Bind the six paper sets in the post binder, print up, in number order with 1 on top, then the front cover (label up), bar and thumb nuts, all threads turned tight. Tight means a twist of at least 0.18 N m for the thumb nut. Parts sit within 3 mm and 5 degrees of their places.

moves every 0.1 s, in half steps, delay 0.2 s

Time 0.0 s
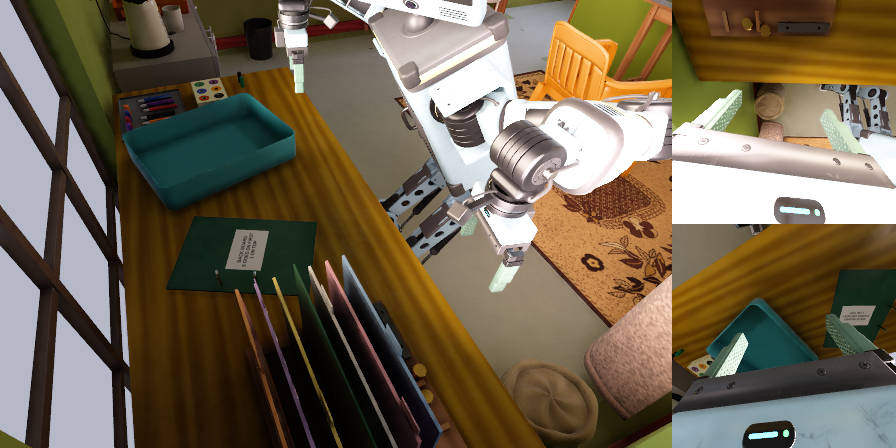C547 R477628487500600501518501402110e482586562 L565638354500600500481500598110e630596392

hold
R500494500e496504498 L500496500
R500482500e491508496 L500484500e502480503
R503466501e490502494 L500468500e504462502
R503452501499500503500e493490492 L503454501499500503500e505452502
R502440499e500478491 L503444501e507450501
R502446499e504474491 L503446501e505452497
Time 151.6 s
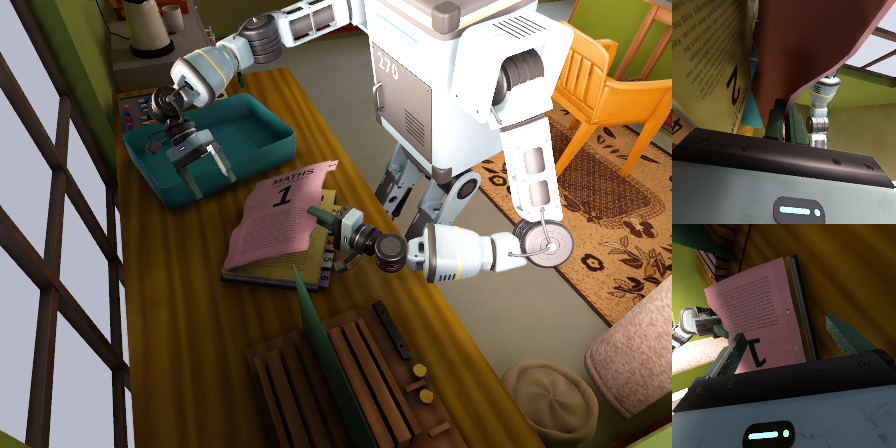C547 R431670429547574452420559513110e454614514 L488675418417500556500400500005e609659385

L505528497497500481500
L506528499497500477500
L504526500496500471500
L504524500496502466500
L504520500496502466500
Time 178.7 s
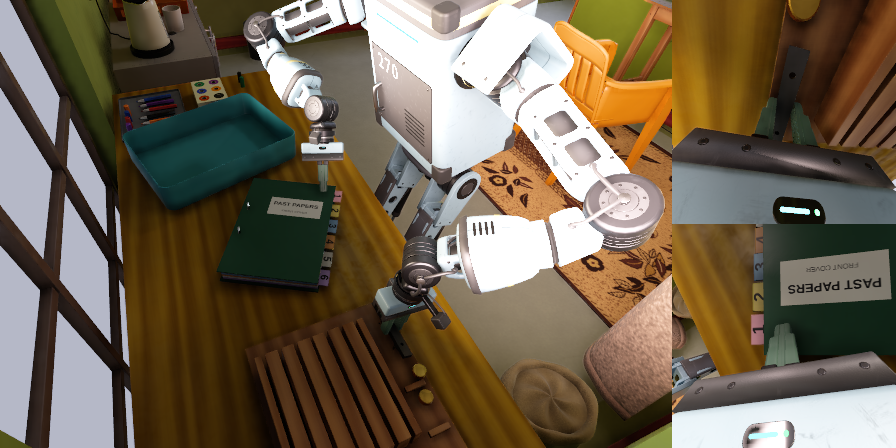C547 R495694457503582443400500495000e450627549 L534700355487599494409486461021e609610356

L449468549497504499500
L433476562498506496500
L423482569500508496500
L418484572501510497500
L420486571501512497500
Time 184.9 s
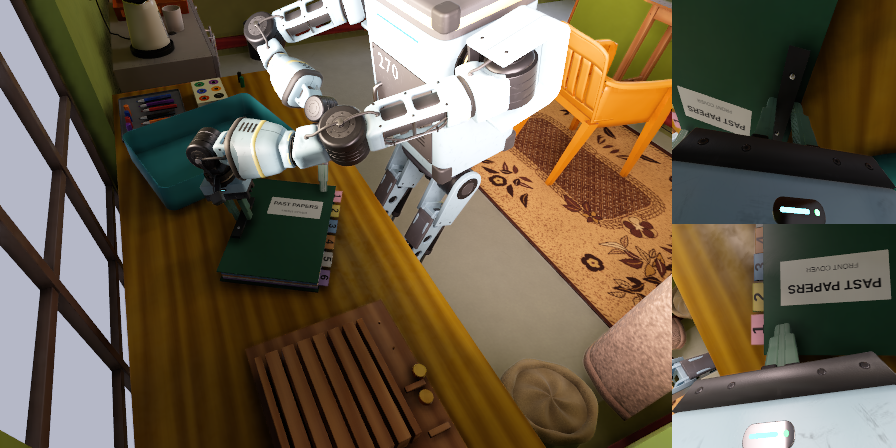C547 R495694457503582443400500495000e450627549 L445692428524597498404524511021e507624421

L500504500
L498506501501500502500
L498510501502500504500
L500512500504500507500
L500514500503500510500
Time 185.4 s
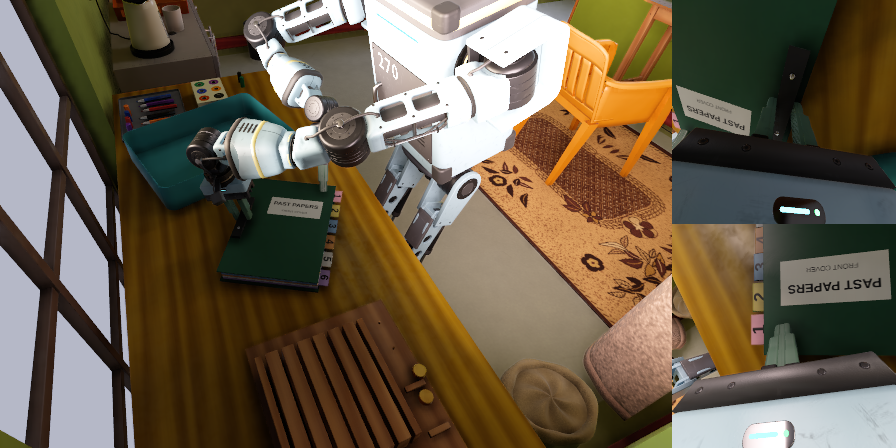C547 R495694457503582443400500495000e450627549 L445692428524597498403524511021e507624421

L500514500503500510500
hold
hold
hold
hold
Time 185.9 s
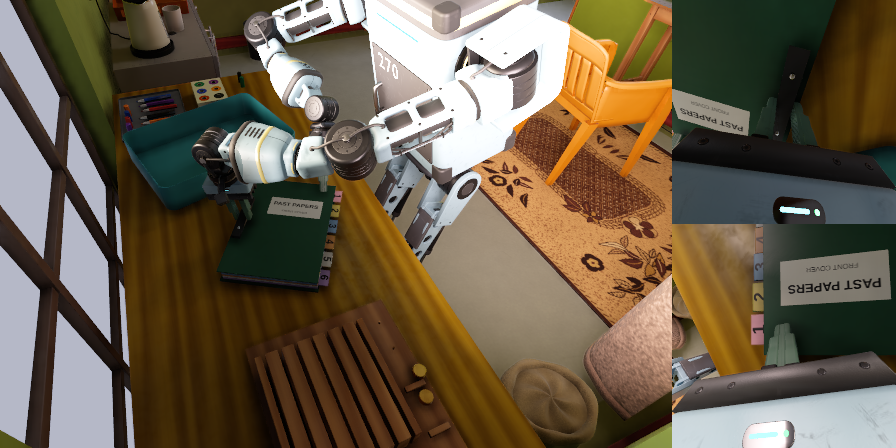C547 R495694457503582443400500495000e450627549 L445693428518598499402518511021e510627413

hold
L500510500
L500506500
L500504500
hold
L501504502
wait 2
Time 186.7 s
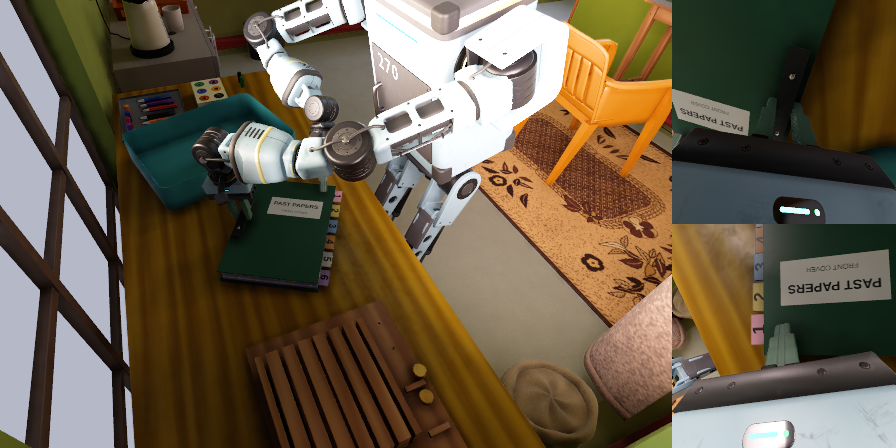C547 R495694457503582443400500495000e450627549 L445693428517598499402517511021e510627413

L500502500
hold
L501502502
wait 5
L500504500
L500508500
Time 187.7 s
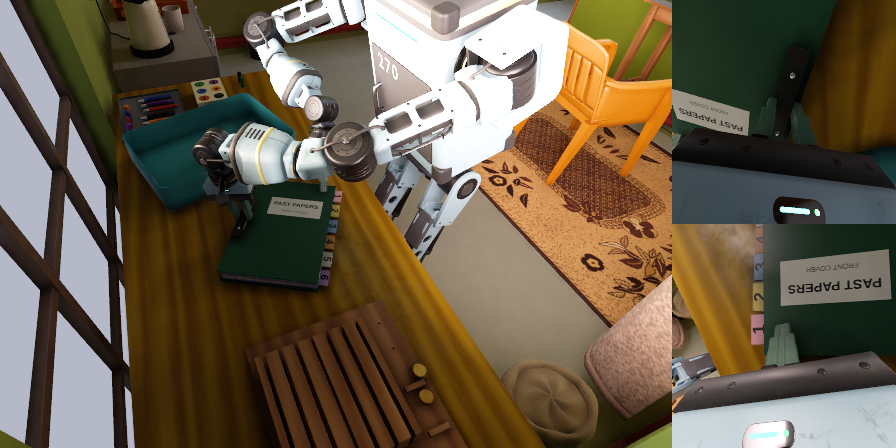C547 R495694457503582443400500495000e450627549 L445693428517598499402517511021e510627413

L500508500
L500508500
hold
L500506500500500500512
hold
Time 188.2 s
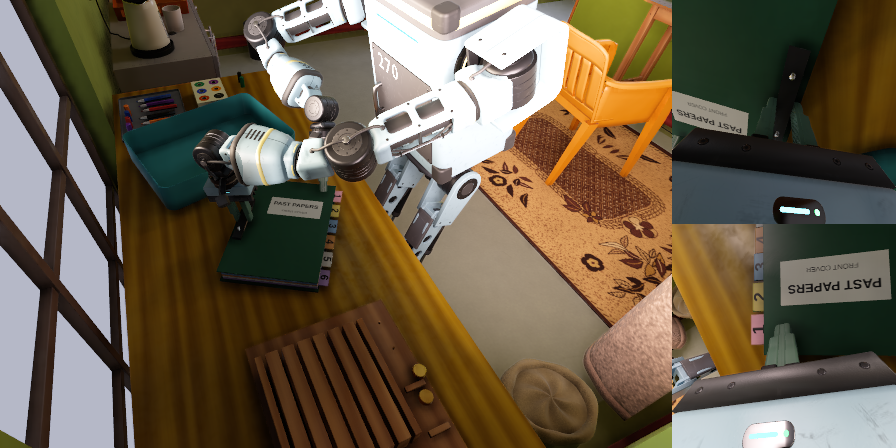C547 R495694457503582443400500495000e450627549 L445694428517598499402517511021e510628414

hold
L497506499
hold
hold
L497500499
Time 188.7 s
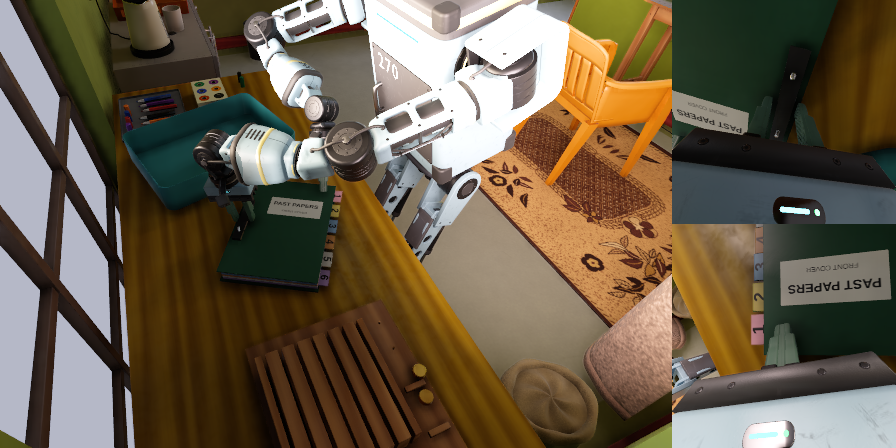C547 R495694457503582443400500495000e450627549 L445694428517598499402517511033e510628414

L497492499
L500478496
L507466492501500502500e508488467
L521464480e520494442
L534468466501500502503e531502425
L552478453502500504500e548514410
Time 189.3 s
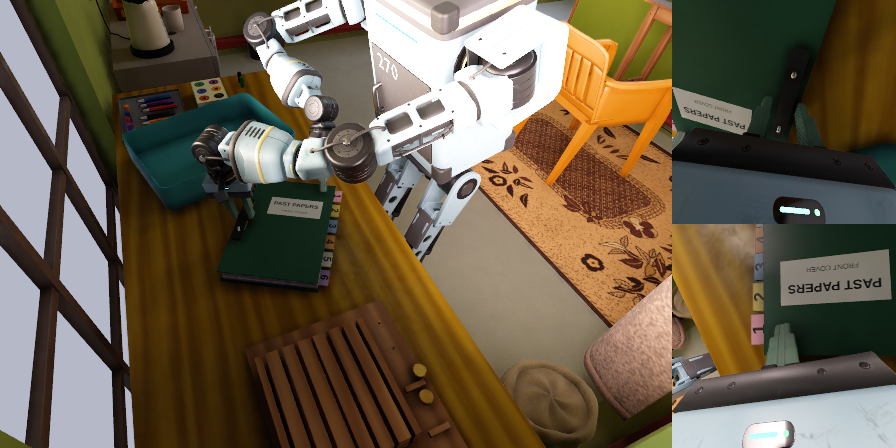C547 R495694457503582443400500495000e450627549 L445690427517599499402517511033e510627410

L564482442500500504500e563514404
L574486434500498504500
L578488433500498504500
L578488433500500504500
L576490433500500504503
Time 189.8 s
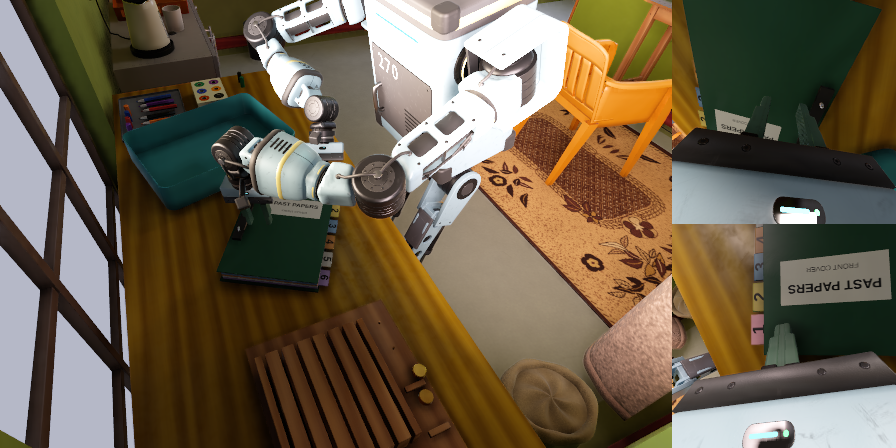C547 R495694457503582443400500495000e450627549 L460684414513599499401513511036e524629386

L576490433500500504500
L576490433502500504500e588488439
L575492432502500504500e590482444
L574496430500500504500e592482452
L574502430e592482461
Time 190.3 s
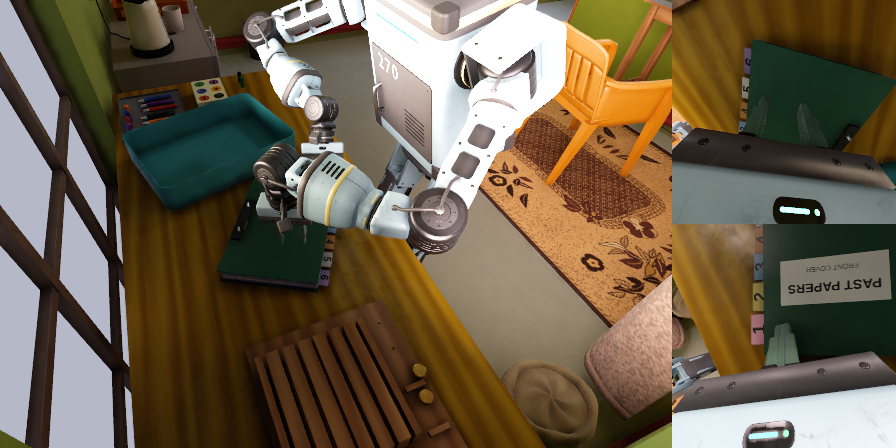C547 R495694457503582443400500495000e450627549 L481681396508600500401508511039e548629367

L574508430501500502500e591480466
L573510428
L572512426499498503500
L570510427
L573512428
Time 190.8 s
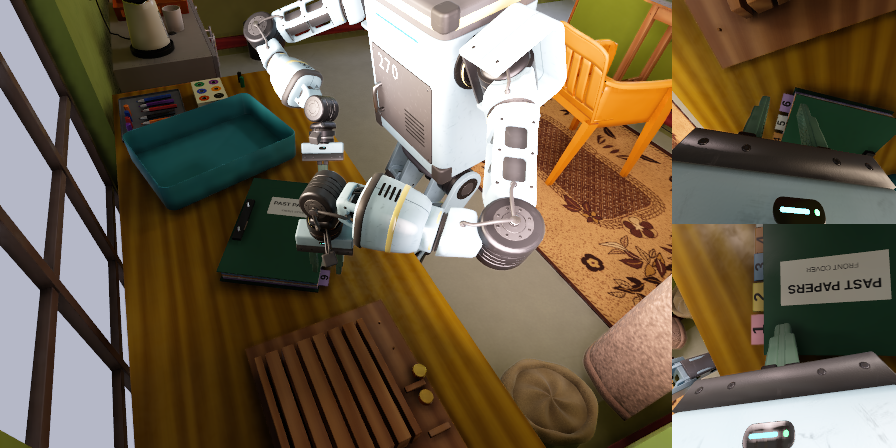C547 R495694457503582443400500495000e450627549 L500681379505600500401505511039e573624356

L572510426501500502500
L572510426
L572512426499500503500
L570512427
L570512427
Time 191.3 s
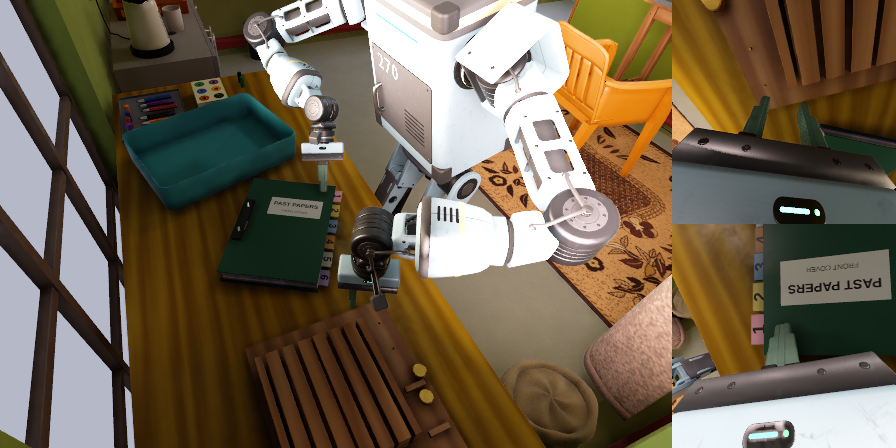C547 R495694457503582443400500495000e450627549 L522684357502600500401502510039e596615354

L570510427499500503500
L565510435
L555508446
L539506462
L523504475
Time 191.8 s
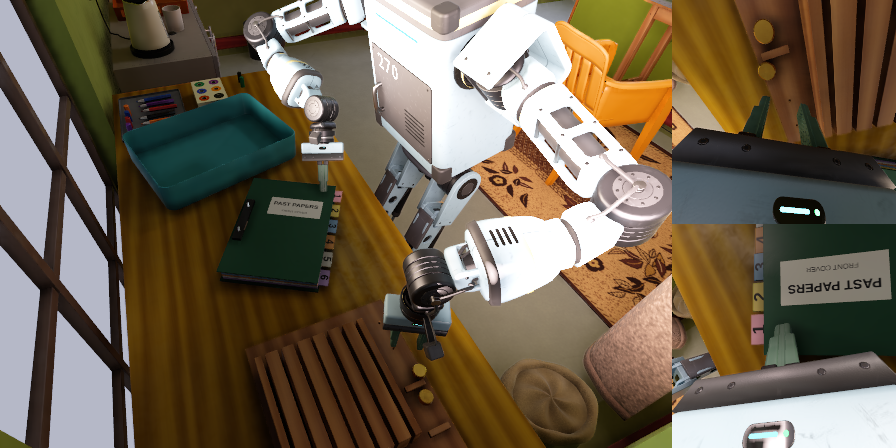C547 R495694457503582443400500495000e450627549 L541687338500600500401500510039e610605355

L511504490500500500500
L504502495
hold
hold
hold
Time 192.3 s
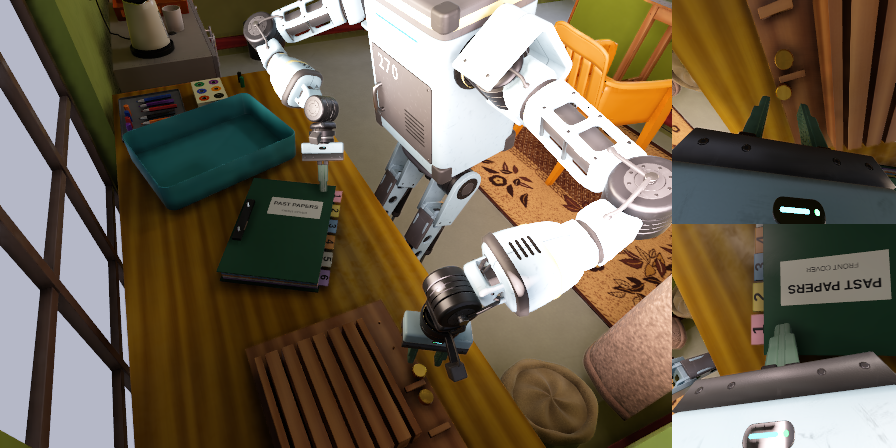C547 R495694457503582443400500495000e450627549 L547688332500600500401500510039e613603356

L498510501
L500522500500500500497
L502538499
L501548497
L499548498
L500538500
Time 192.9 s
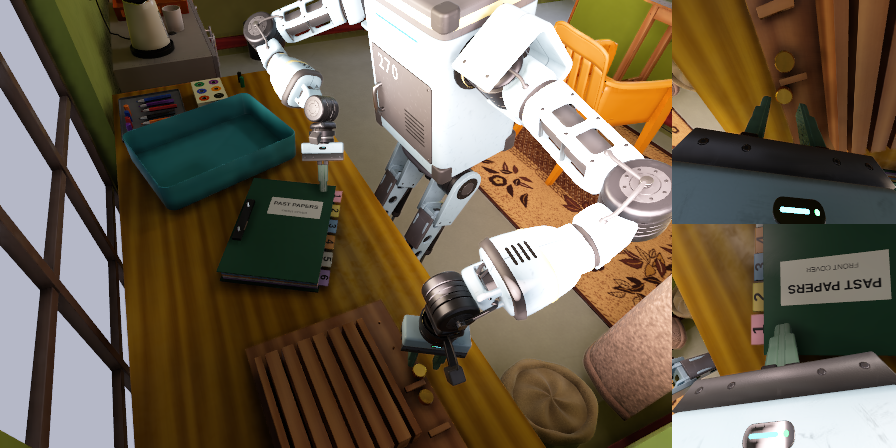C547 R495694457503582443400500495000e450627549 L547692332500600500401500510036e612604356

L500526500
L500518500
hold
L500502500
hold
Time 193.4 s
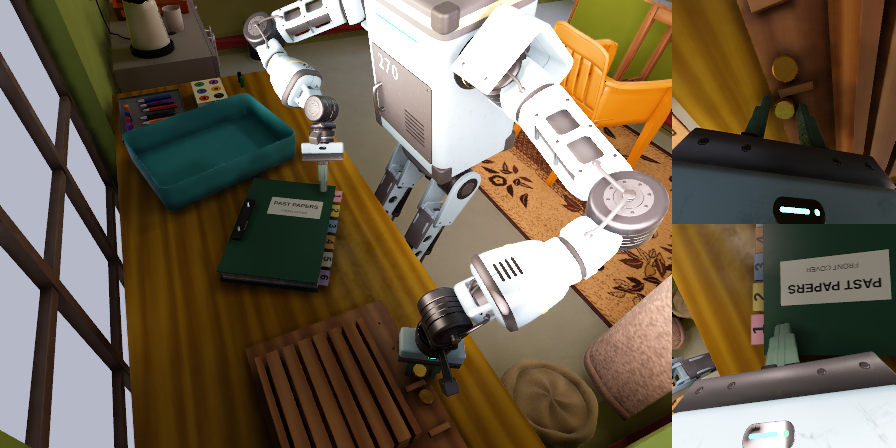C547 R495694457503582443400500495000e450627549 L547702332500600500401500510036e609609356

L500500500500500500494
hold
hold
L500500500500500500494
hold
L500500500500500500494
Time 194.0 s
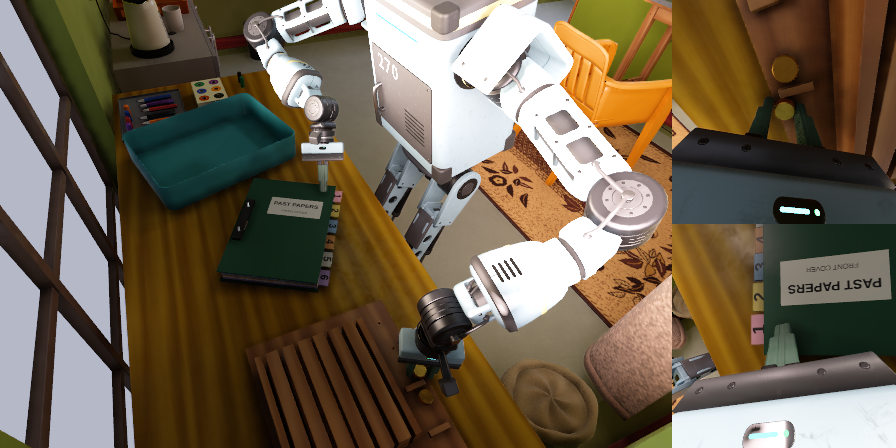C547 R495694457503582443400500495000e450627549 L547702332500600500401500510030e609609356

hold
L500500500500500500494
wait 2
L500492500
L496484502500498500500
L489476513500494500500
L480472526500490500500
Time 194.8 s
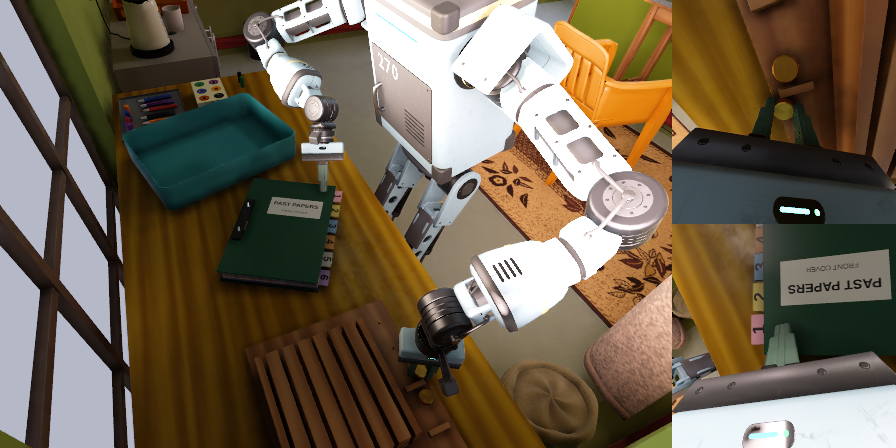C547 R495694457503582443400500495000e450627549 L547701332500600500401500510025e610609356

L464472544500484500500
L452474559502476499500
L444480574503472501500e472514494
L438484580501470502500e463522494
L432486582500468500500e454530494
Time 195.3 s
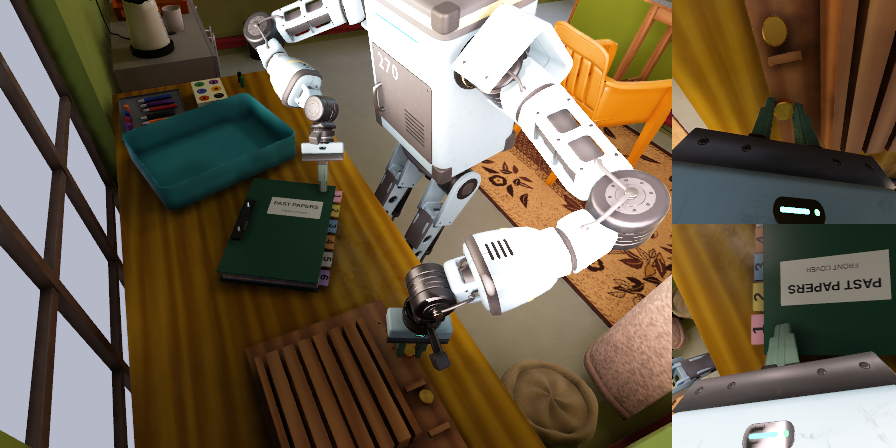C547 R495694457503582443400500495000e450627549 L540695341500600500400500497025e608609355

L432486581502468499500
L427486576502472499500
L424488571502476499500
L420490567500480500500
L415490562500482500500
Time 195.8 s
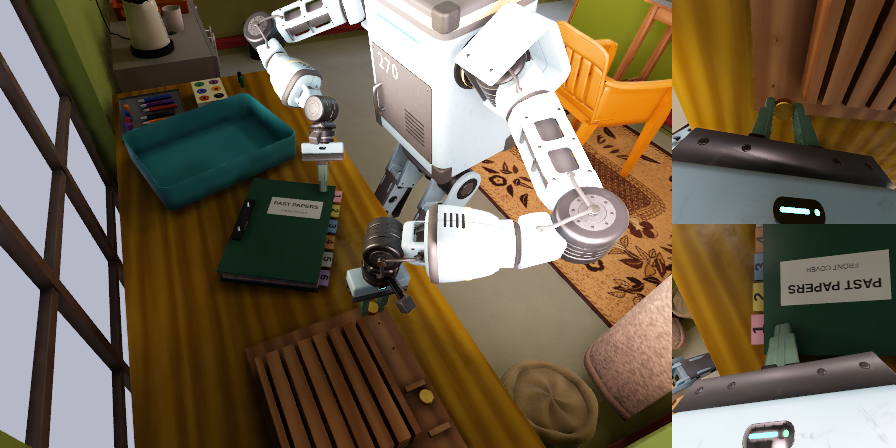C547 R495694457503582443400500495000e450627549 L521690362500600500405500470025e595617354

L412492561500484500500
L412492561501486502500e407528521
L414492560501486502500
L413490559500484500500
L412492561500484500500
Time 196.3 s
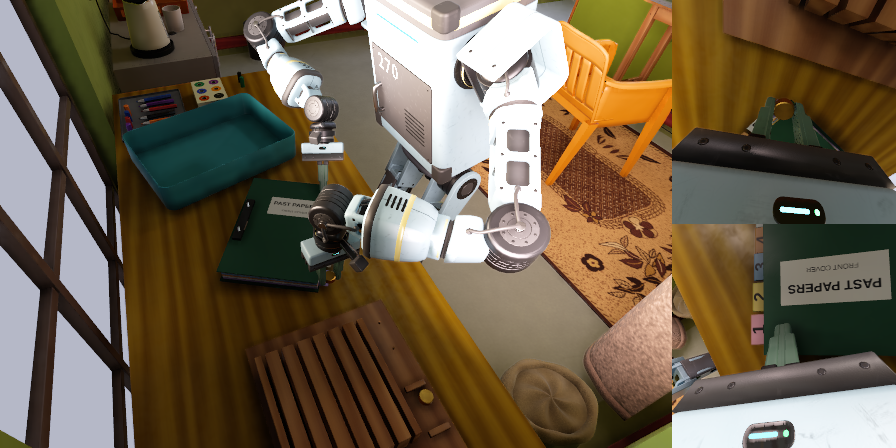C547 R495694457503582443400500495000e450627549 L498688380500600500411500454025e572628358

L412490561500486500500
L414490560500486500500
L414492560500486500500e412500552
L412492561501484502500e412496557
L413490559501484502500e418494563
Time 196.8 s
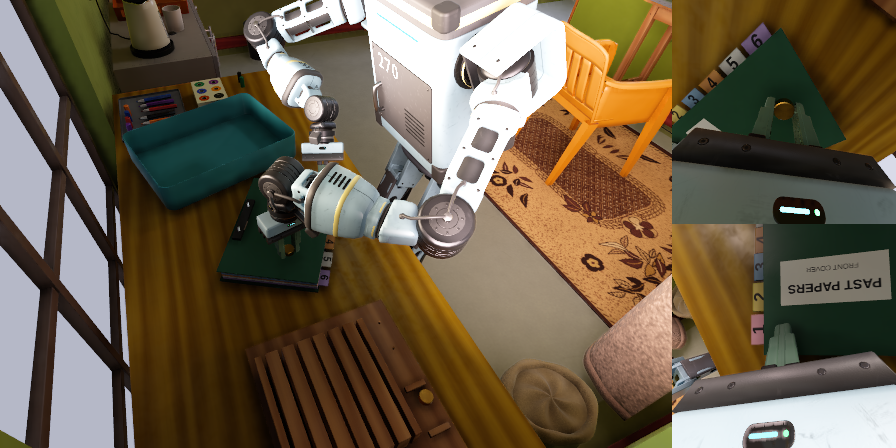C547 R495694457503582443400500495000e450627549 L477686394500600500418500443025e547633369

L424492553500488500500e429492562
L435492545500490500500e441488556
L454498533500492500500
L470498520501494502500
L486498507
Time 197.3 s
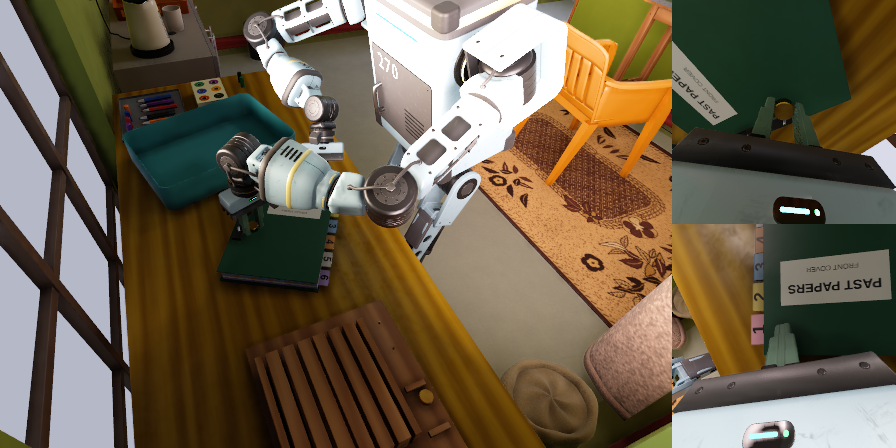C547 R495694457503582443400500495000e450627549 L453683411500600500427500432025e526631386

hold
L500500500
L500500500
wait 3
L495504503
L488508506
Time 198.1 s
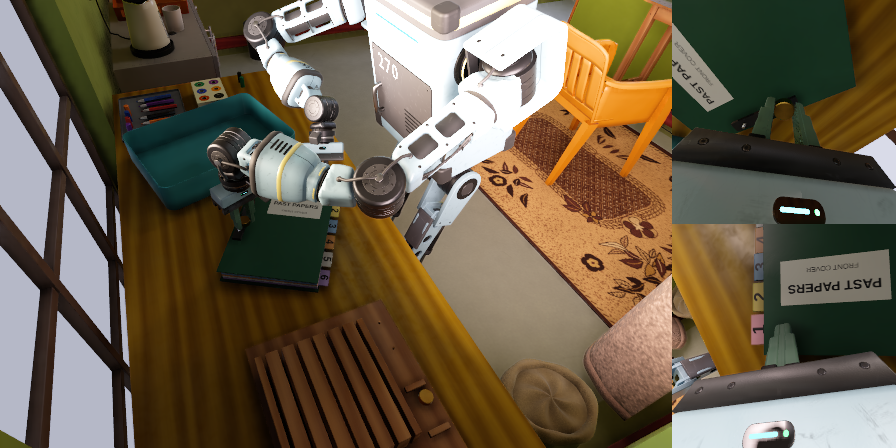C547 R495694457503582443400500495000e450627549 L449683413499600501428500430025e523630389

L481512512
L477514516
L479516516
L483514511498500501500
L491512505
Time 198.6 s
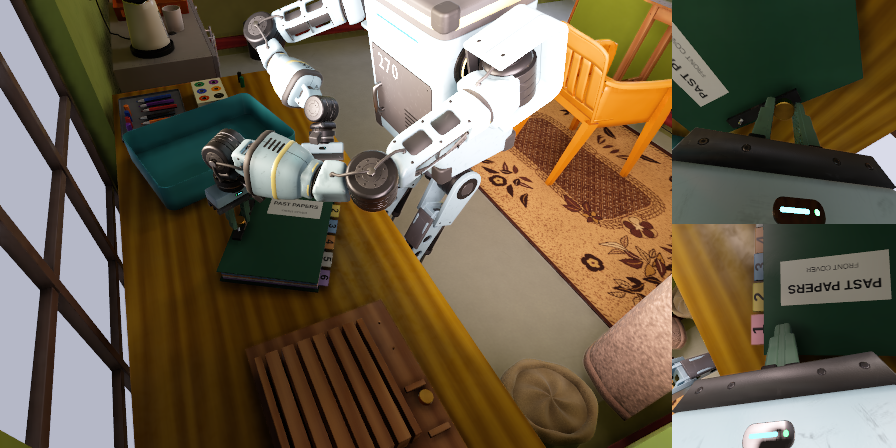C547 R495694457503582443400500495000e450627549 L445686416500600501428500430025e520630394

L496508502
L500504500
L500502500
hold
hold
hold
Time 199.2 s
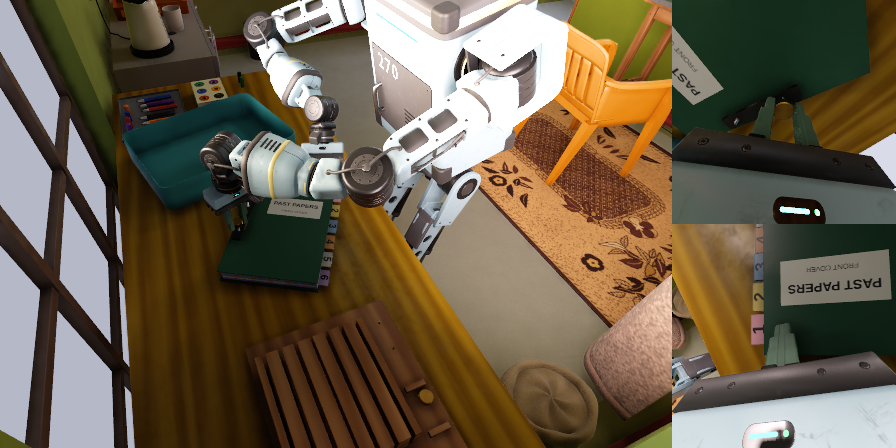C547 R495694457503582443400500495000e450627549 L443688417499600500428499430025e518630397

L502500499
L502502499
L502504499
L500506500
L500506500
L500506500
hold
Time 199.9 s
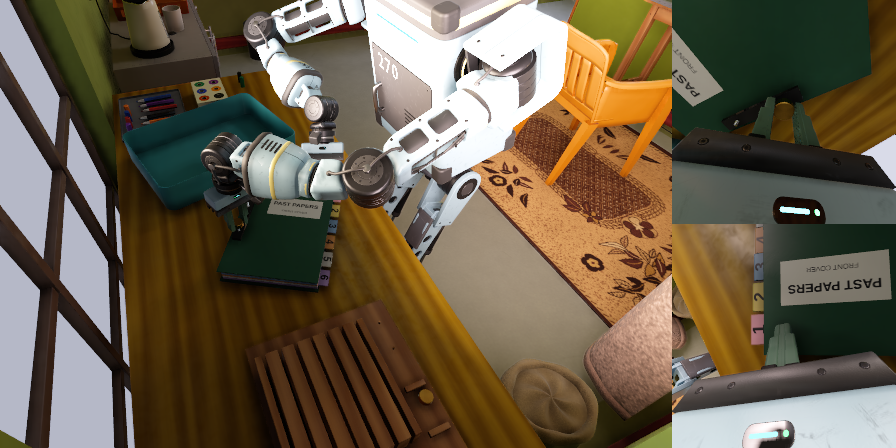C547 R495694457503582443400500495000e450627549 L444689417499600500428499430025e518631397

hold
hold
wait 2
L500504500500500500490
L500508500500508500500
L500508500500544500500
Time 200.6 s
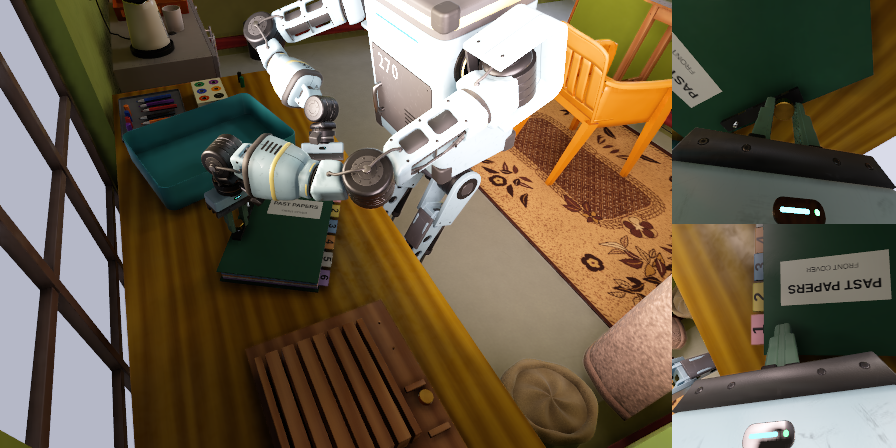C547 R495694457503582443400500495000e450627549 L444690417499600500428499430025e518631397

L500502500500584500500
L501500502500602500500e496484493
L501500502498606501500
L501500502499608503500
L501500502501608502500
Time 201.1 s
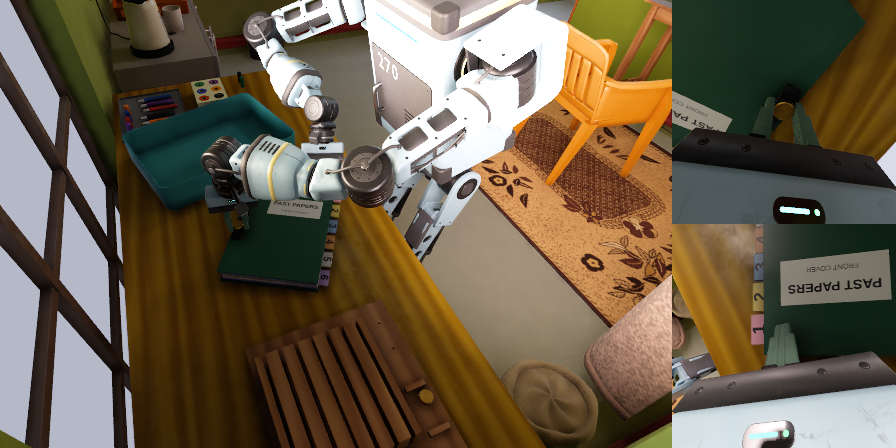C547 R495694457503582443400500495000e450627549 L444691417500600500401500484025e518630397

L501500502500606500500e496486497
L501500502500606500500
L503500501498608501500
L503500501498608501500
L503500501500606500500e496488497
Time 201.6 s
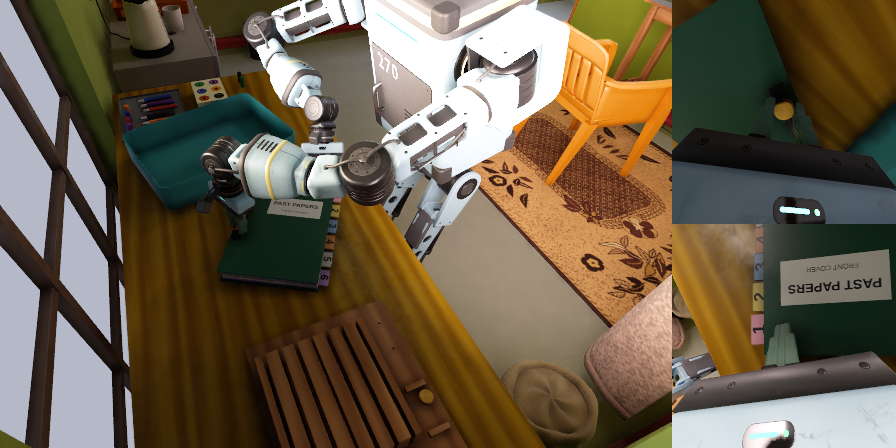C547 R495694457503582443400500495000e450627549 L443691417499600500426499568025e517627395

L503502501500606500500
L503502501498606501500
L503500501498608501500
L503500501498608501500e498488496
L504500500498606501500
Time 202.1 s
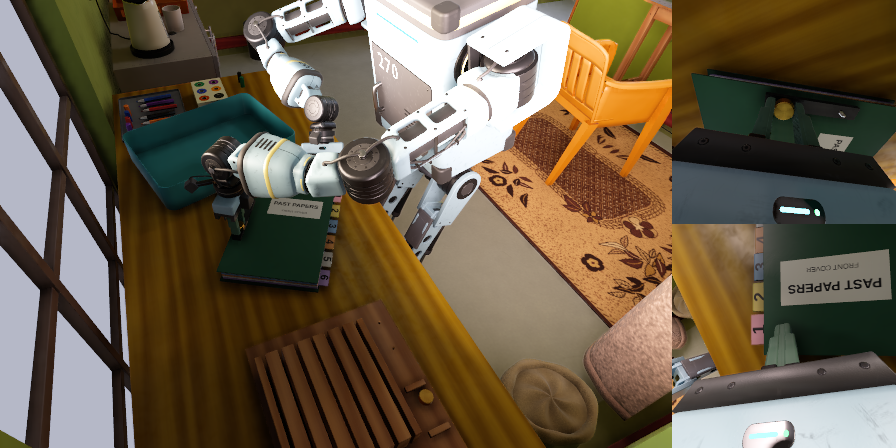C547 R495694457503582443400500495000e450627549 L443691417499600500527500596025e517624395

L504500500498606501500
L501498502499608503500
L501500502499608503500
L501500502499608503500e497490495
L501500502497606504500
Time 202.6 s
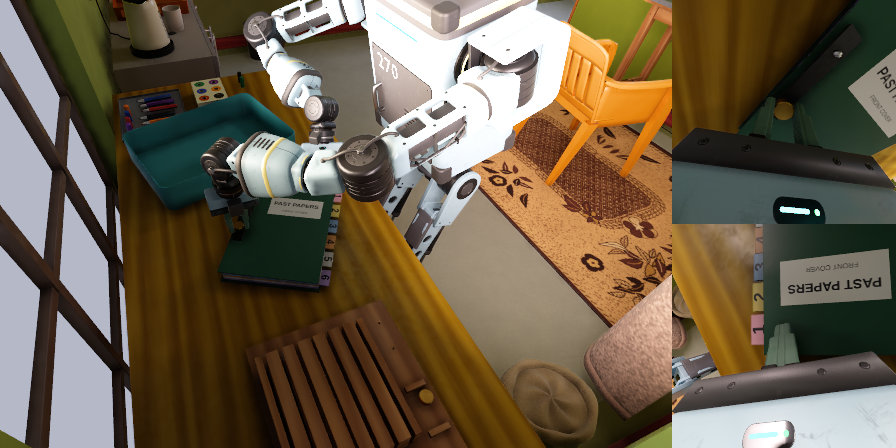C547 R495694457504582443400501494000e450627549 L444691417500600501596499530025e516622395

L500500500498606505500
L500500500500608504500
L498500501500608504500
L498500501500608504500e502490495
L498500501502608504500
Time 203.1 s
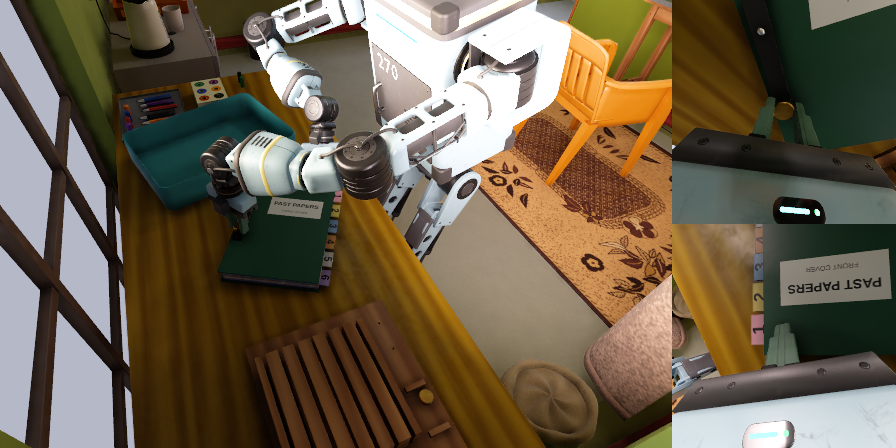C547 R495694457504582443400501494000e450627549 L444691417501600500577499436025e515621394

L499500503502606504500
L499500503502600504500
L499500503502562504500
L497500504504522503500
hold
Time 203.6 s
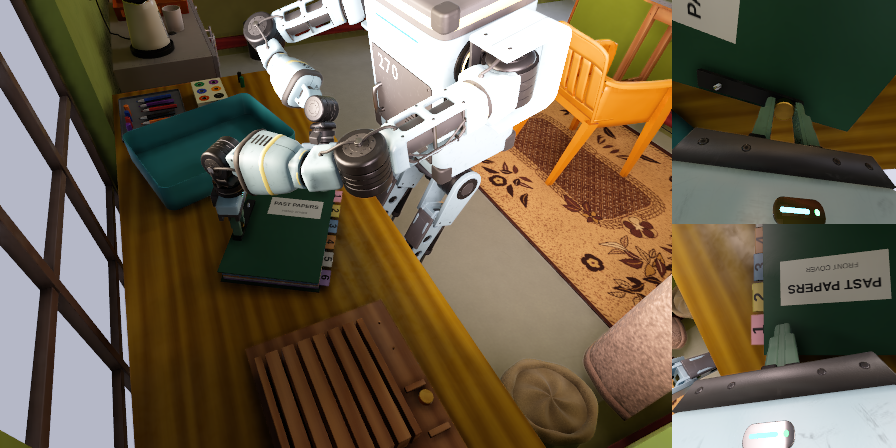C547 R495694457504582443400500494000e450627549 L444691417501600499493499400025e515619394

hold
L497500504503500501510
hold
hold
hold
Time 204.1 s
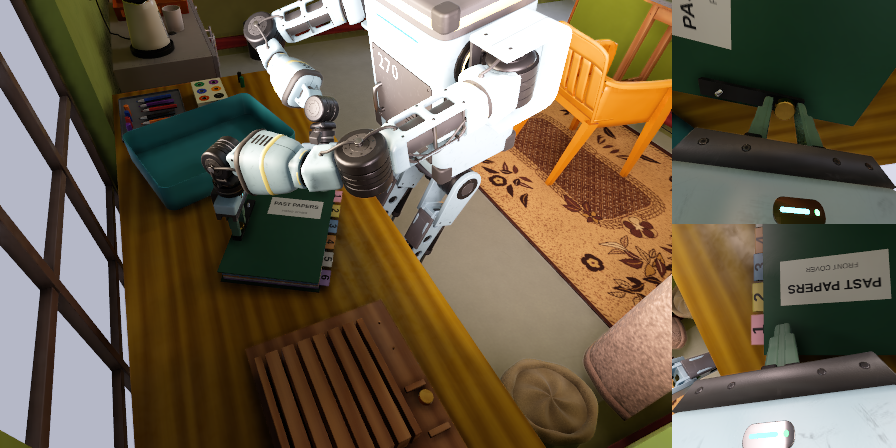C547 R495694457503582443400500494000e450627549 L444691417500600499489499401035e515619394

L501500497501492502500
L500500500500454500500e501496497
L500500500502414499500
L500500500502396499500
L502502499501394497500
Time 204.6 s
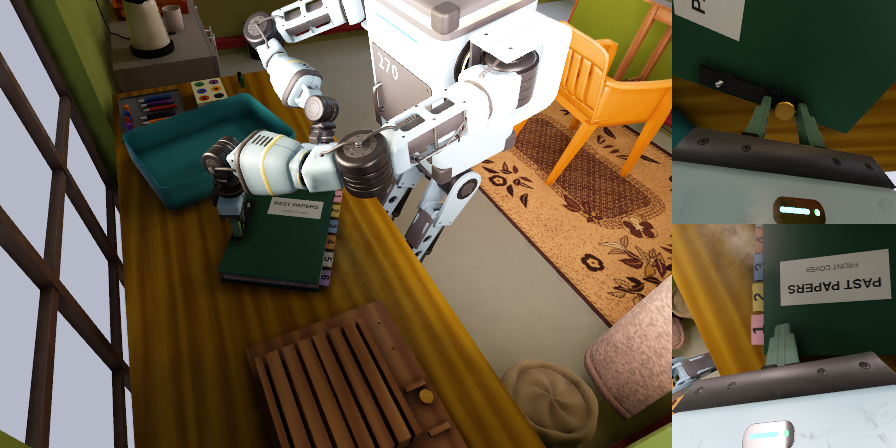C547 R495694457503582443400500494000e450627549 L444691417500600500512500401035e515619394

L500500500501392497500e500502504
L498500501501392497500
L498500501501392497500
L501504502501392497500
L499500498500392500500e501502497
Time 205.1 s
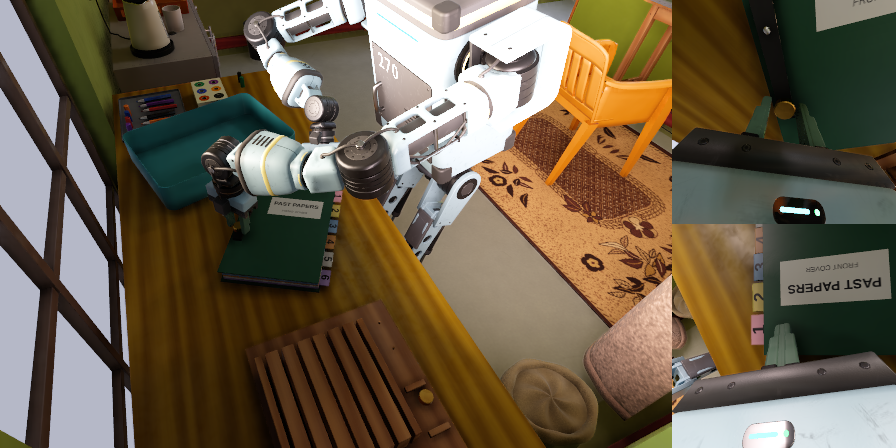C547 R495694457503582443400500494000e450627549 L444691417500600500590500457035e515620394

L499500498502392499500
L500500500501392497500
L500500500501392497500
L500500500501392497500e502504499
L500500500502392499500
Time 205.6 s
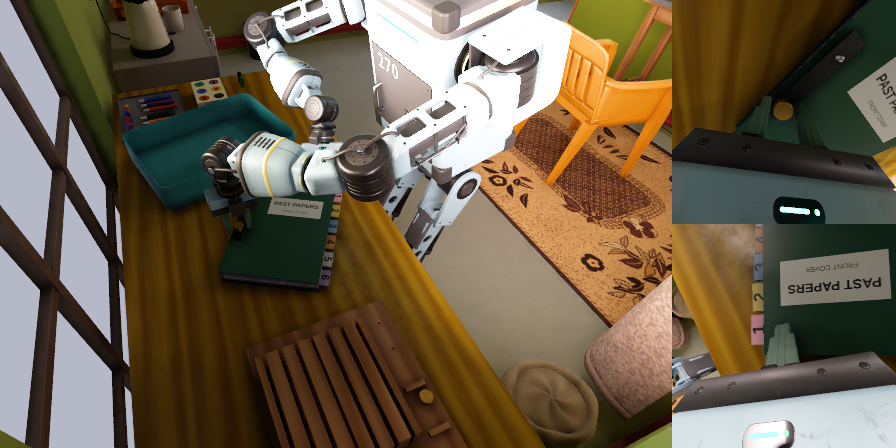C547 R495694457503582443400500494000e450627549 L444691417500600500590500544035e516622395

L500500500502392499500
L500500500501392497500
L499500498501392497500
L500500500501394497500e501504502
L500500500501392497500
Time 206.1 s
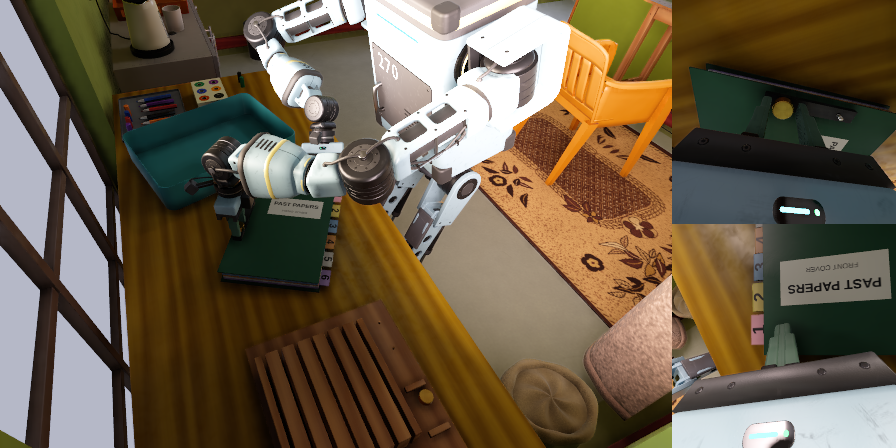C547 R495694457503582443400500494000e450627549 L444691417500600500500500600035e517625395

L500500500499392498500
L500502500500392500500
L500500500502392499500e503508501
L499500498502392499500
L499500498501392497500
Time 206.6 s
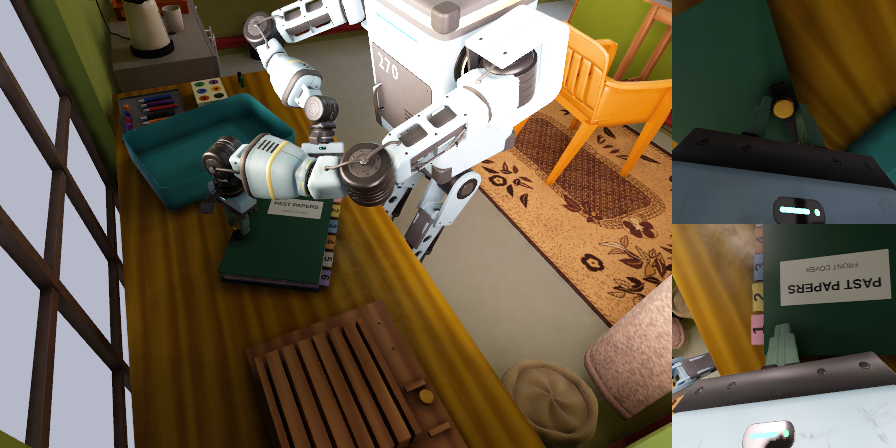C547 R495694457504582443400500494000e450627549 L444691417500600500422500562035e517627396

L500502500501392497500
L500502500502400499500e502508504
L498500501500438500500
L500500500500478500500
hold
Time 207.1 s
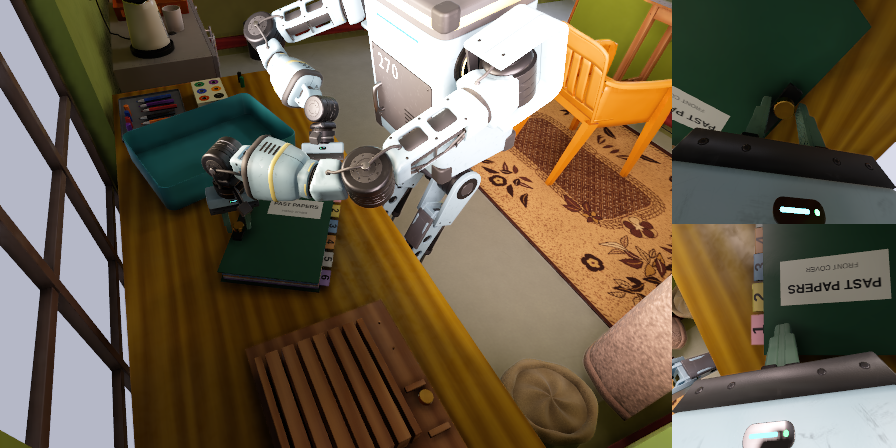C547 R495694457503582443400500494000e450627549 L444691417500600500407500463035e518630397

L500500500500500500465
hold
hold
hold
L500500500500508500500
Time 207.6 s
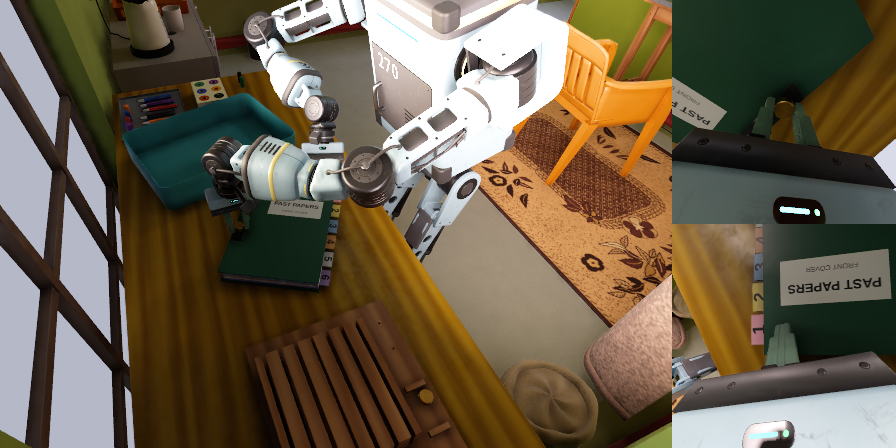C547 R495694457504582443400500494000e450627549 L444691417500600500409500459025e518630397

L500500500500546500500
L500500500498586501500
L500500500499604503500
L498500501499606503500e496486493
L498500501499608503500
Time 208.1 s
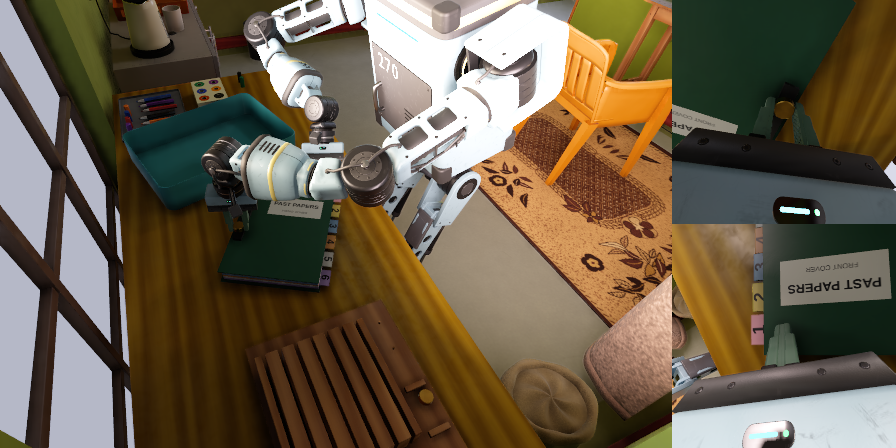C547 R495694457504582443400500494000e450627549 L444691417500600500400500501025e518629397

L498500501500608504500
L498500501500608504500
L498500501500608504500e500490491
L498500501500608504500
L499500503500608504500
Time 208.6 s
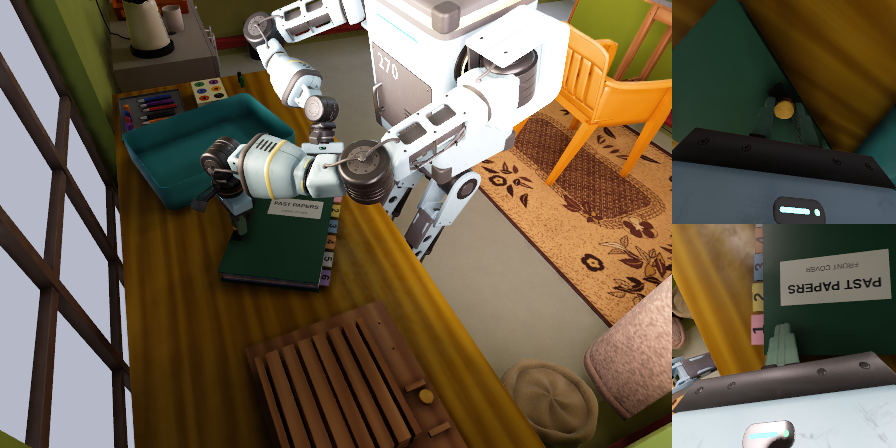C547 R495694457504582443400500494000e450627549 L444691417501600500438501579025e517626396

L497500504502608504500
L497500504502608504500e499490494
L497500504502608504500
L499500503502608504500
L499500503502608504500
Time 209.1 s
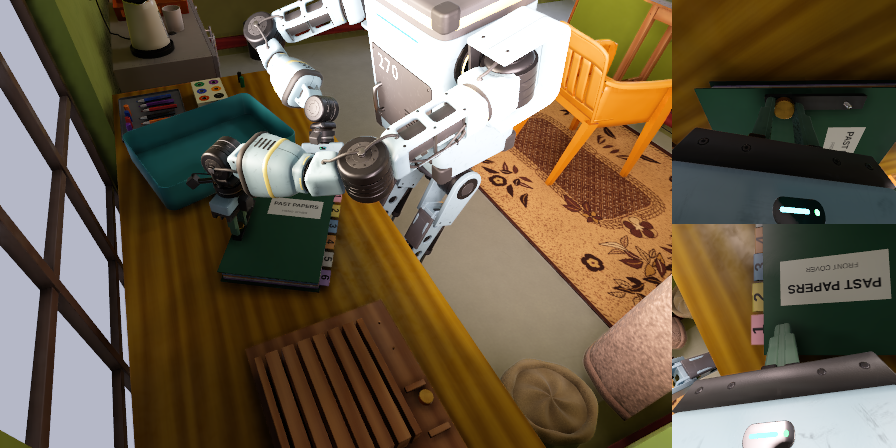C547 R495694457503582443400500495000e450627549 L444691417501600499534501594025e516624395

L499500503501608502500e499490498
L500502504501608502500
L500502504501608502500
L500502504500608504500
L500502504500608504500e500492496
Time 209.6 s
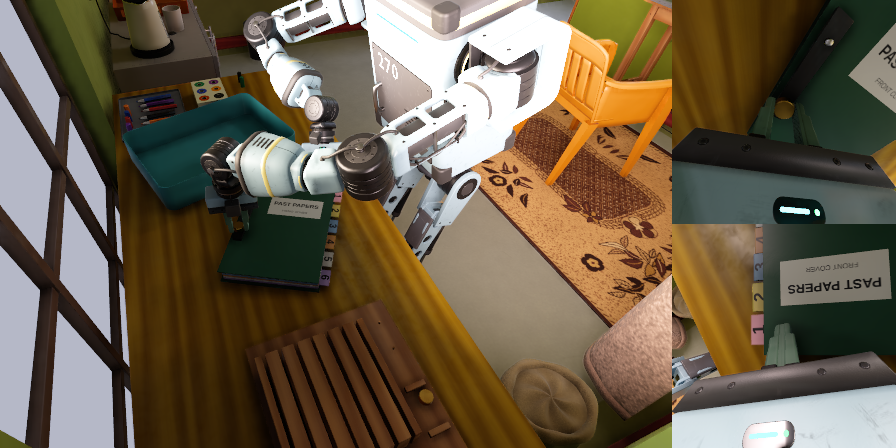C547 R495694457504582443400500495000e450627549 L444691416501600500598500522025e516622395

L500502504502608504500
L500502504502608504500
L500502504502610504500
L500502504502608504500
L502502504502608504500e502494490
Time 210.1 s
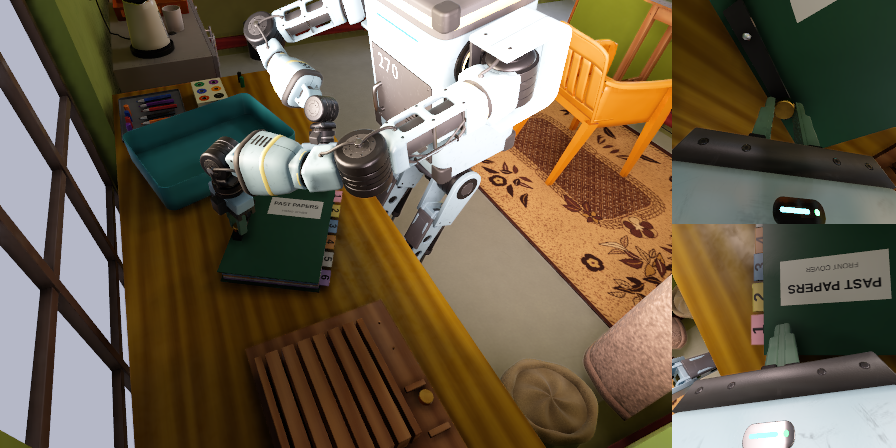C547 R495694457504582443400501494000e450626549 L444691417501600499563499423025e515620395

L502502504502602504500
L502502504502564504500
hold
L502502504503504501500
hold
